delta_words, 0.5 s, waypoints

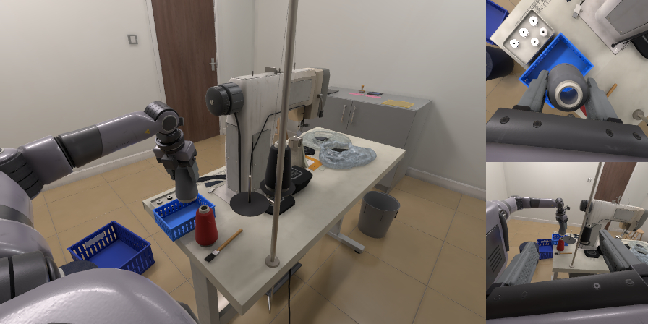R 248 65 36, -61 7 79, 73 -35 59, 94. L -170 353 595, 7 94 34, 97 1 -23, 56. Camera 528, 0 46 89, 100 0 0

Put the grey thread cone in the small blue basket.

R right 0 L left 19 down 36 away 3 ccw 4 close 15
